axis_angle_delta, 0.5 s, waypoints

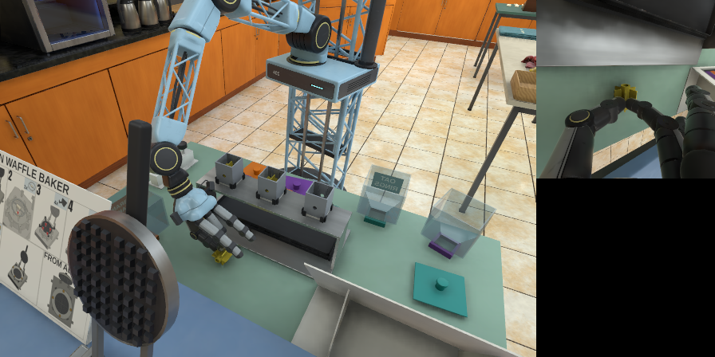R 794 302 54, -14 48 -87, -23 83 50, 0, tips 0 -12 175, 30 105 172, 0 9 177, -30 103 173. Camera 1123 800 732, -58 -54 -61, -69 72 2

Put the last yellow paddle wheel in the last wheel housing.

position: -3.8 4.1 9.1; rotation: -1.00 -0.04 -0.04 3.0; gripper: 0.0; thumb: 0.0 0.8 -0.3; index: 0.0 -0.3 0.1; middle: 0.0 -1.1 -0.5; ring: 0.0 -0.6 0.3
